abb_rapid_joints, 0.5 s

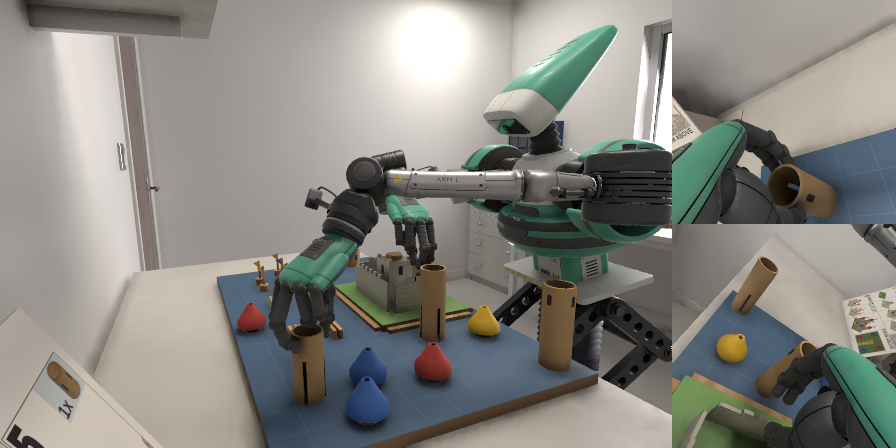R joints 90 19 -67 97 93 -70 -18, 441 119 134, 0 8 -100, -4 100 8, 24, tips 15 27 125, 23 66 126, 7 66 125, -10 40 65, -22 40 59. L joints 111 46 -97 72 65 -71 59, 693 332 109, 0 0 -100, -88 -48 0, 37, tips 15 -20 125, 24 -71 125, 6 -71 125, -10 -42 56, -22 -42 51. Torso joints 187. Base. Camera 753 832 347, -20 -96 -18, -98 21 -3
T_ROB_R: MoveAbsJ [89.5,19.2,-67.2,97.4,93.0,-69.8,-18.0], vmax, fine, tool0;
T_ROB_R: g_MoveTo 24.1;
T_ROB_R: Set_thumb [14.7,26.8,124.5];
T_ROB_R: Set_index [23.4,66.0,125.6];
T_ROB_R: Set_middle [6.5,65.9,124.8];
T_ROB_R: Set_ring [-10.0,40.0,65.4];
T_ROB_R: Set_little [-21.9,39.6,58.7];
T_ROB_L: MoveAbsJ [110.7,46.1,-97.3,72.4,65.0,-71.0,59.3], vmax, fine, tool0;
T_ROB_L: g_MoveTo 36.7;
T_ROB_L: Set_thumb [14.8,-19.7,124.5];
T_ROB_L: Set_index [23.8,-71.5,125.4];
T_ROB_L: Set_middle [6.4,-71.2,125.0];
T_ROB_L: Set_ring [-10.1,-42.3,55.9];
T_ROB_L: Set_little [-22.1,-42.2,50.9];
Set_torso [187.3];
Set_base [0.0,0.0,0.0];

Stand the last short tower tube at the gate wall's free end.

T_ROB_R: MoveAbsJ [93.5,28.1,-65.4,102.4,92.2,-71.6,-6.0], vmax, fine, tool0;
T_ROB_R: g_MoveTo 66.9;
T_ROB_R: Set_thumb [14.7,5.3,124.6];
T_ROB_R: Set_index [23.5,87.4,125.7];
T_ROB_R: Set_middle [6.6,88.2,125.5];
T_ROB_R: Set_ring [-10.1,40.3,64.9];
T_ROB_R: Set_little [-20.9,39.1,59.7];
T_ROB_L: MoveAbsJ [117.5,52.0,-94.7,81.6,72.9,-72.7,45.1], vmax, fine, tool0;
T_ROB_L: g_MoveTo 21.9;
T_ROB_L: Set_thumb [15.7,-31.5,122.4];
T_ROB_L: Set_index [23.5,-65.3,124.3];
T_ROB_L: Set_middle [6.2,-66.0,124.1];
T_ROB_L: Set_ring [-10.6,-41.8,56.5];
T_ROB_L: Set_little [-21.7,-42.2,50.8];
Set_torso [186.4];
Set_base [0.0,-0.2,0.0];
